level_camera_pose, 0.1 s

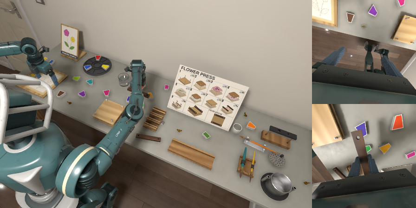R -70 902 811, 1 100 0, 43 0 90, 23. L -549 756 747, 0 100 0, 91 0 -42, 110. Base. Camera 1046, 3 78 62, 100 -4 0
R482726453501600500543500590023 L363689437500600500591500458110 B500500500

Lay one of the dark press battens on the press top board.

R483726453501600500543500590000
